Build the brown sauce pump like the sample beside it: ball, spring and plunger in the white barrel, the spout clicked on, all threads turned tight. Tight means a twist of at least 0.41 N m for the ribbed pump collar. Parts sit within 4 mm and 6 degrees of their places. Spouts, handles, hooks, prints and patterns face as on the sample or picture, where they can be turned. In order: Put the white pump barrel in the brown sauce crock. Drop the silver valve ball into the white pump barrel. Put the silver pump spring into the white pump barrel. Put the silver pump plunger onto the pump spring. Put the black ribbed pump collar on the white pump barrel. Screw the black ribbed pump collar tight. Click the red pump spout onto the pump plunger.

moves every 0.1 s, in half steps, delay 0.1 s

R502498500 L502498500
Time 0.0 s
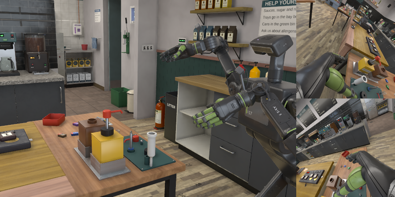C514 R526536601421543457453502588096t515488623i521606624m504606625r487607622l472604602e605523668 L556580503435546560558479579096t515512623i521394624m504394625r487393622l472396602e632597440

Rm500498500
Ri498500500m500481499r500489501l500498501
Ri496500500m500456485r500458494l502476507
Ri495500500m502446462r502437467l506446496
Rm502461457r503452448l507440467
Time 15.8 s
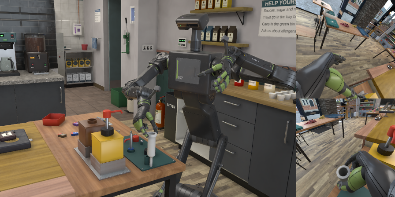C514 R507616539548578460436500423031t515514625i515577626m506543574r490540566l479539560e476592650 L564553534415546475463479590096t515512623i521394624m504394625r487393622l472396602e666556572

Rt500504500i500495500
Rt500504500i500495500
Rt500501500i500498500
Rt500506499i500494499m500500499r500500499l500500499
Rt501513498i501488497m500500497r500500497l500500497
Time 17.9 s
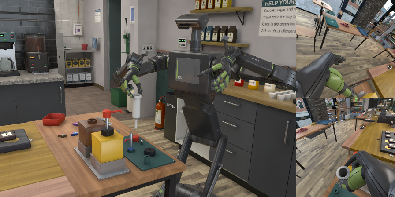C514 R484573559541578453425500434025t515519624i515572625m506545563r490542557l478542551e457572663 L564553534414546475463479590096t515512623i521394624m504394625r487393622l472396602e666555572

R406466547500512500500e473482548
R400480542500512500500
R398492538500512500500
R398502534500510500500
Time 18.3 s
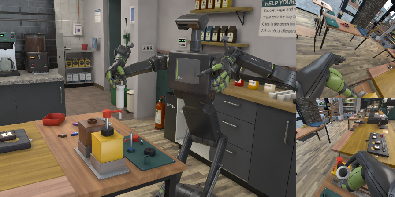C514 R466568567537578450420500440025t515519624i515572625m506545563r490542556l478542551e453570671 L564553534415546475463479590096t515512623i521394624m504394625r487393622l472396602e666555572

R398506532500510500500
R403508529500510500500
R413508525500510500500
R435504520500508500500
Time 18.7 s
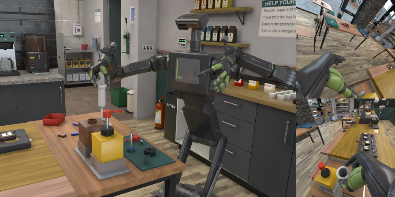C514 R441569574533578447415500447025t515519624i515572625m506545563r490542556l478542551e450570680 L564553534415546475463479590096t515512623i521394624m504394625r487393622l472396602e666555572

R463502512
R484500507
R496498504498502502500
hold
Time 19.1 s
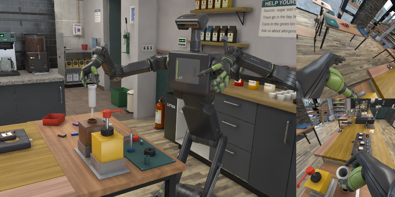C514 R433570576532578446414500449025t515519624i515572625m506545563r490542556l478542551e450570682 L564553534415546475463479590096t515512623i521394624m504394625r487393622l472396602e666555572

hold
hold
hold
hold
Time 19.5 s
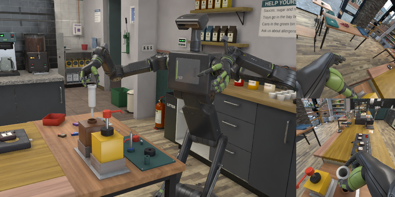C514 R433570576531578446414499450025t515519624i515572625m506545563r490542556l478542551e450570682 L564553535415546475463479590096t515512623i521394624m504394625r487393622l472396602e666555572

R502498502
hold
hold
hold
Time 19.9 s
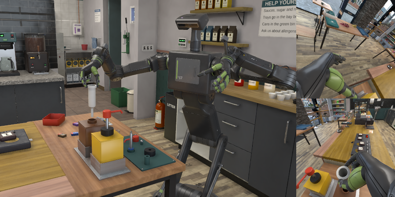C514 R434570576531578446414499450025t515519624i515572625m506545563r490542556l478542551e450570682 L564553534415546475463479590096t515512623i521394624m504394625r487393622l472396602e666555572

R498510500500500498500
R496526498500500496500e502508500
R496550498e503516510
R496566502
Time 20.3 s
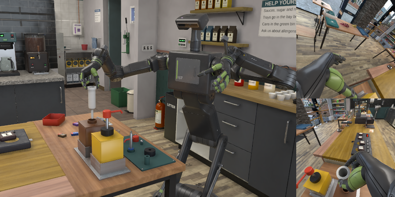C514 R433574575532577446414501450025t515519624i515572625m506545563r490542556l478542551e450572683 L564553534415546475463479590096t515512623i521394624m504394625r487393622l472396602e666555573

R500566504
R500554502500500500500
R500544502
R502544502
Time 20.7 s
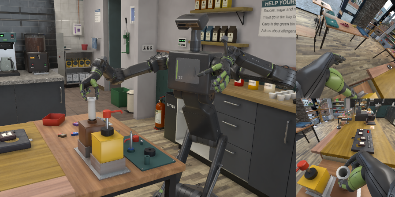C514 R433589575533578446414501450025t515519624i515572625m506545563r490542556l478542551e451578685 L564553535415546475463479590096t515512623i521394624m504394625r487393622l472396602e666555573

R502556502
R500568502
R500572502
R500568502
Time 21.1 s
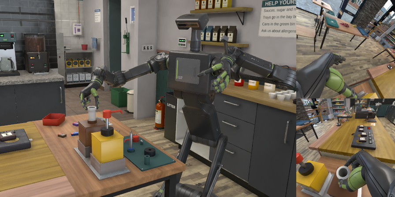C514 R433600575533578446414501450025t515519624i515572625m506545563r490542556l478542551e453583687 L564553534415546475463479590096t515512623i521394624m504394625r487393622l472396602e666555573

R500548502
R500528504
R500512504
hold
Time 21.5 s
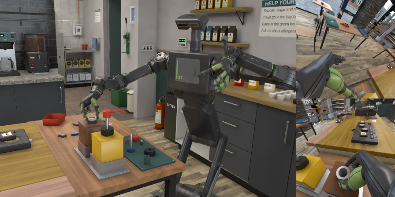C514 R433611575533577446414501450025t515519624i515572625m506545563r490542556l478542551e455587688 L564553534415546475463479590096t515512623i521394624m504394625r487393622l472396602e666555573

hold
hold
Rt500513498i502486497
Rt500505499i501495499
Rt500499500i500501500
